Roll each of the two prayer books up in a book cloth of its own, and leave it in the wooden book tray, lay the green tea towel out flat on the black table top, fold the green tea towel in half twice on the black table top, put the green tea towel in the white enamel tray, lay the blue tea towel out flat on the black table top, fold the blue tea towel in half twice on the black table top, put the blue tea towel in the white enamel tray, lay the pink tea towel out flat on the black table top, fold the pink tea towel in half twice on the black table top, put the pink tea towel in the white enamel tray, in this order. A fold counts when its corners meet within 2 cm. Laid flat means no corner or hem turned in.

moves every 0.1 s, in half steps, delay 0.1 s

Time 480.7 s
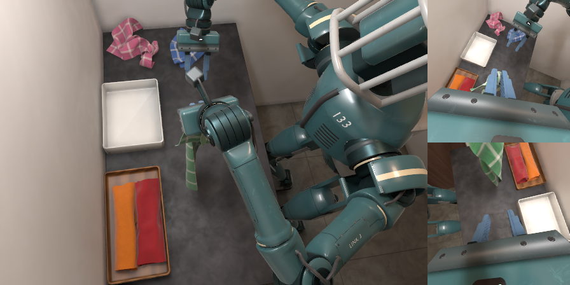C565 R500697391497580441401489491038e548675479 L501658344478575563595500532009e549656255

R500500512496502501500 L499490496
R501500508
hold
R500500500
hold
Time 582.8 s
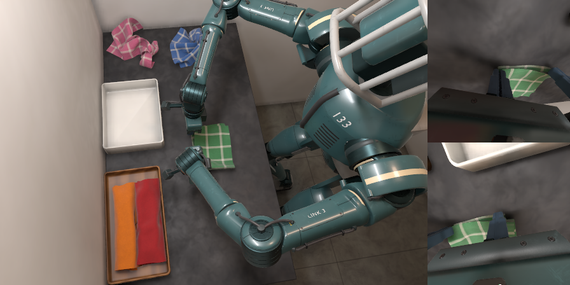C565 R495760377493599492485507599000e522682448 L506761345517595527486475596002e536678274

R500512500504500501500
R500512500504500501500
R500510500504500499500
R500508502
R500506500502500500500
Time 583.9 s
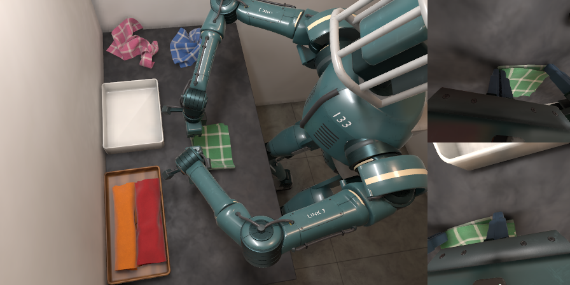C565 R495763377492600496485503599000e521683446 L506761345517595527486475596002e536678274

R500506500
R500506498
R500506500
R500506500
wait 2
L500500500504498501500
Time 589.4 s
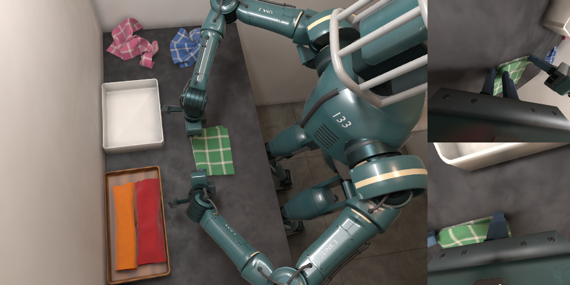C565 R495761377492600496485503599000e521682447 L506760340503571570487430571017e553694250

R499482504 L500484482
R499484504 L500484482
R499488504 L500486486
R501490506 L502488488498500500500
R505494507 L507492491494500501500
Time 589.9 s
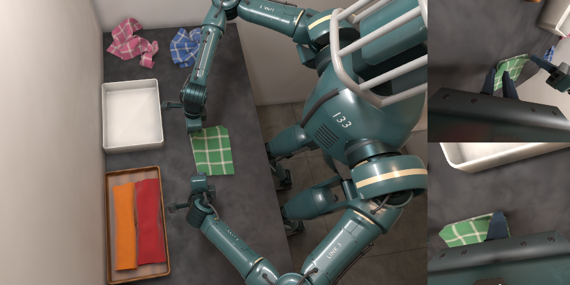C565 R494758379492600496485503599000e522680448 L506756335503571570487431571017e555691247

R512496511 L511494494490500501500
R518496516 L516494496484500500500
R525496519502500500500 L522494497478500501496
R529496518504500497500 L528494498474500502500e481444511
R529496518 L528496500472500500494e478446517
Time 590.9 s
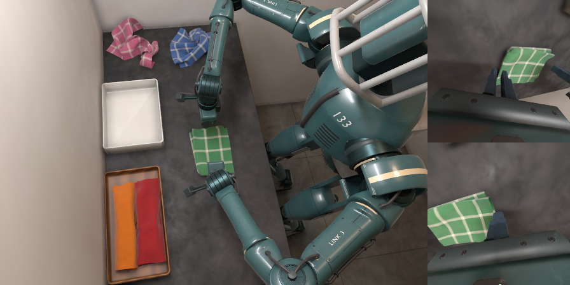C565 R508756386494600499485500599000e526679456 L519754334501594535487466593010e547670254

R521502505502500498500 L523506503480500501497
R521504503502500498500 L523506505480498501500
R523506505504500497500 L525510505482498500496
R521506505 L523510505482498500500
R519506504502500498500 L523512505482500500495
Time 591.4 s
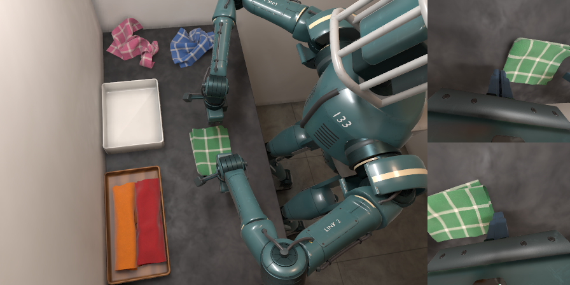C565 R513757388496600501485498599000e527680457 L525756335500599517486483598002e542665262

R519506503501500496500 L523512507482500500500
R517506504 L521512505484498500500
R515506504502500498500e497494496 L517510504486500500500
R512506502502500498500e497496496 L515508504490500499500
R510502501502500498500 L512508502492500501500
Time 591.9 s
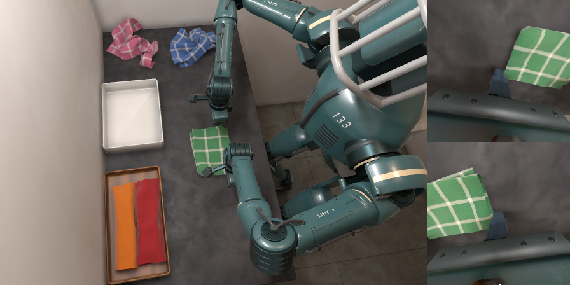C565 R518759389499600503485497599000e527680457 L531759336500600503486497599000e538664271

R506502501 L508506501494500501500
hold
R500500500
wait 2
R500502500 L500502502
R502504498 L500506502
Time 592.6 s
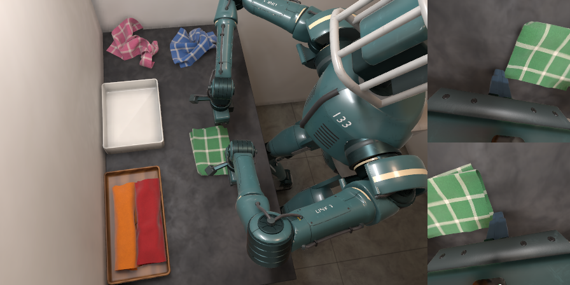C565 R518759389499600503485497599000e527680457 L532760337500600500486500599000e537665273

R504508497 L500510502
R504510497 L500512500
R504510497 L502512500500498500500
R506510497 L502512500
R506510497500502500500 L500512500
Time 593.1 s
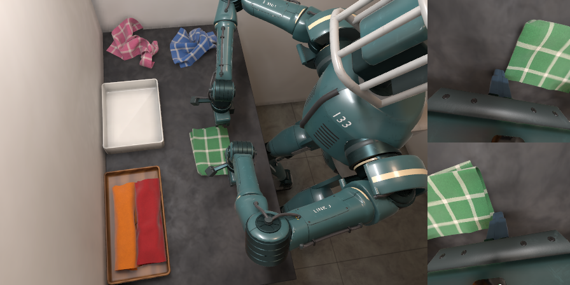C565 R520762388499600503485497599000e526681456 L532763337500600500485500599000e536667274

R504508497 L500512502
R502506498 L500510502
R502504498 L500506500
R502502500
hold
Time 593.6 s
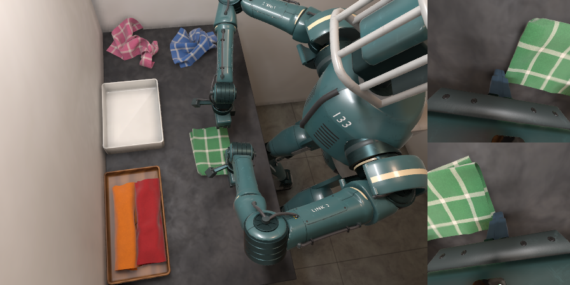C565 R520763388499600503486497599000e526682456 L532765337500600500485500599000e536668274

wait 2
R500502500
hold
R500502500
R500502500
R500504500
hold
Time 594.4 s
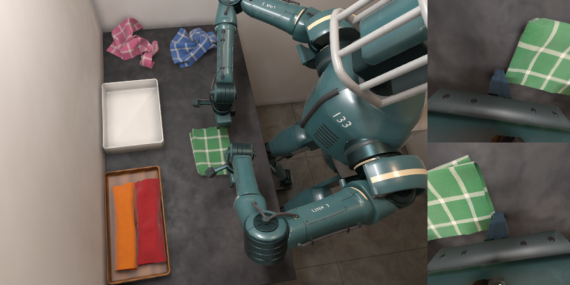C565 R520764388499600503486497599000e526683456 L532765337500600500485500599000e536668274

hold
R502504498
R504502497
R505502495
R505502495
R507502495
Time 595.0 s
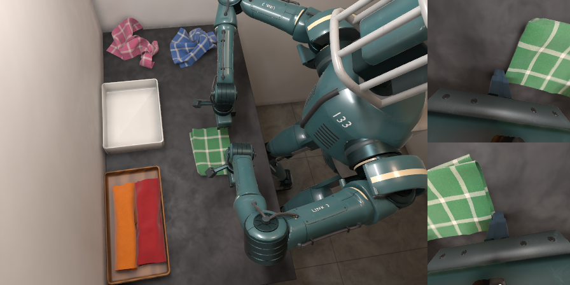C565 R521764387499600503486497599000e526683455 L532765337500600500485500599000e536668274

R507502495
R507502495
R505502495
R503502495
R504502497
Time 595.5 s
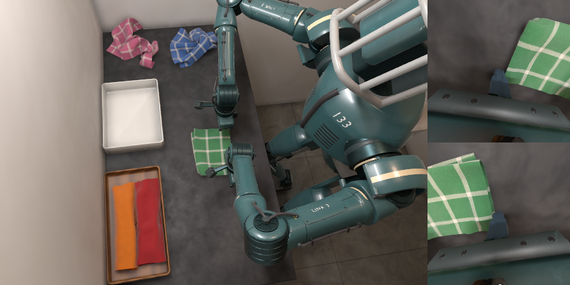C565 R522764386499600503486497599000e525683454 L532765337500600500485500599000e536668274

hold
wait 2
R500504502
R499502504
R497502506
R495502507
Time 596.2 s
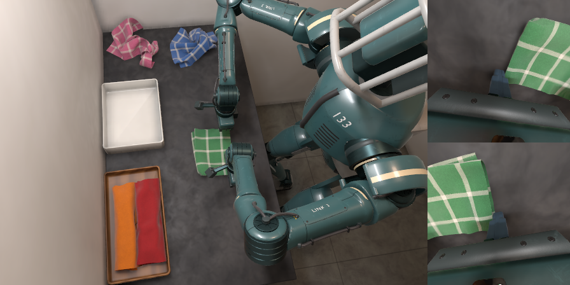C565 R522764386499600503486497599000e526683455 L532765337500600500485500599000e536668274

R495502507
R495502507
R495502505
hold
hold
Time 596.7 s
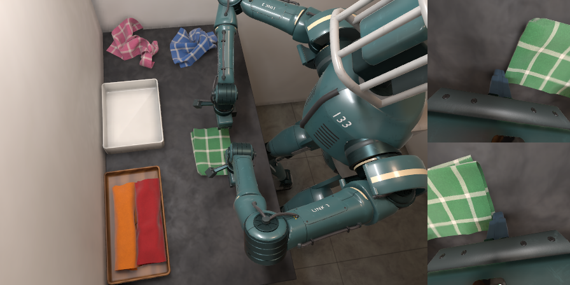C565 R521764387499600503486497599000e526683455 L532765337500600500485500599000e536668274

hold
R498496502500498498500 L500494500502500500500
R498490502498496498510 L500488500504502499500
R498484502498494500506 L500482498504502499500
R498480502498492500507 L500480498504502501500
R498480502498490498500 L502478498504504501500e507480491
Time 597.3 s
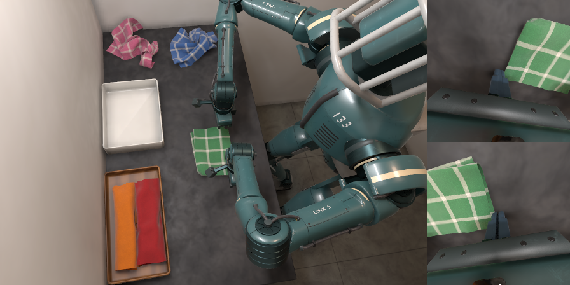C565 R521761388500600502482498598002e527681457 L532762337500600503486497599000e537666272

R498484502498488498504 L501480496504506499500
R496488501498488500500 L499480494504506499500
R494492499500486500503 L497482494502506502500
R494494497500484500500 L497482492502506502500
R492494497500482500504 L495482491502508500510
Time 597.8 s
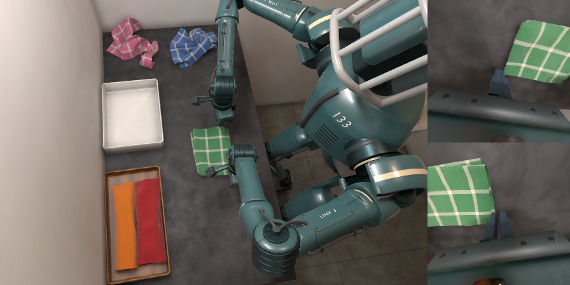C565 R520758388500600501470500596008e527680458 L532757336499600506492494599000e540662268

R489492495500478500500 L492482489502510500507
R489494495500476500503 L490482487502512502508
R487496496500474500500 L488480486502512502500
R485496494500474500503 L488480486502514502505
R485494494500472500500 L486482484500514502500
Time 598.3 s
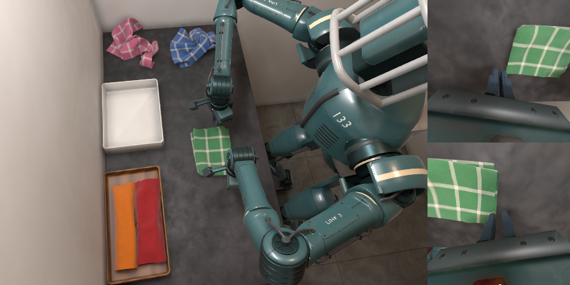C565 R516756386500600501448500586018e526679457 L529751332499600509503491600009e543659263

R485496492500470500504 L485482482500514502500
R485496492500470500500 L483480482502516502500
R485496492500470500503e492490489 L483482482502516502505
R483496492500470500500e492490489 L483482480500516502500
R483498492500468500503e492492489 L481482480500516502503
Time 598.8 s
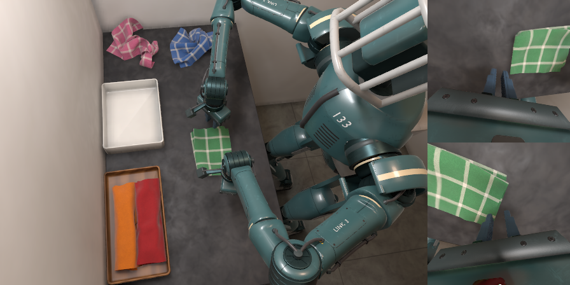C565 R512755384500600501426499567025e525677454 L525746327498599510518490598014e547658257

R485498492500468500500 L481482480500516502500
R485498492500470500500 L483484480502516502503
R485500492500470500500 L483484480502516502500
R485500494500470500504 L481484480500516502503
R487500494500470500500 L481484482500516502500
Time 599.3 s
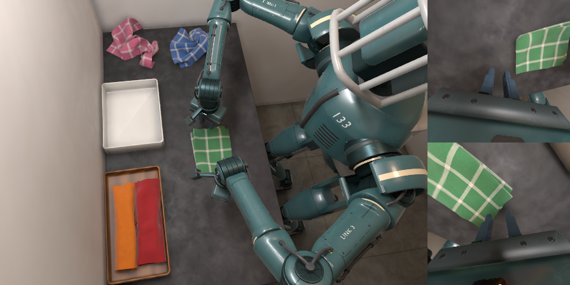C565 R508754382500600501411499545031e523676451 L520742322498599512532489594023e551657253

R487502492500468498500 L485486482500516502503
R486506490500466498500 L485488482500514502500
R484508490500464498503 L486488484500512502500
R485508490500462498500 L486488486500512502500
R486508490500464498500 L486490488500512502503
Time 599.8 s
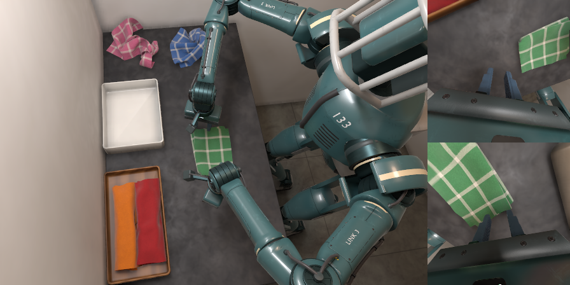C565 R504756380501600501401501515035e521677448 L516738317498599513544489589026e554657250

R489508491500468498500e494500489 L488490487500510500500
R489508493498470498500e494498487 L490492489500508500500
R491506493500476498500 L493494491500506502500
R493504495500484498503 L495496495500504502500
R495500497500492500500 L497496496
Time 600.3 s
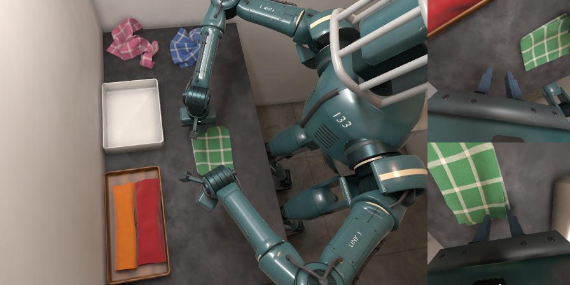C565 R502757378503600501401503488035e520677444 L513736315498599513551490585029e555657248

R500502500500496500500
hold
R500500500
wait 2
R500502500
R500506500
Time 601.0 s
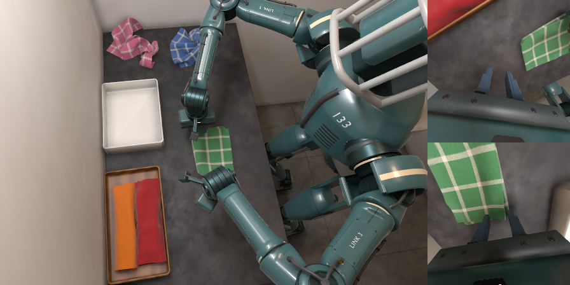C565 R501758377503600501401503485038e520678444 L513735314498599513552490585029e555657248

R500510500
R500510500
R500510500
R500510498498502500500
R500512498
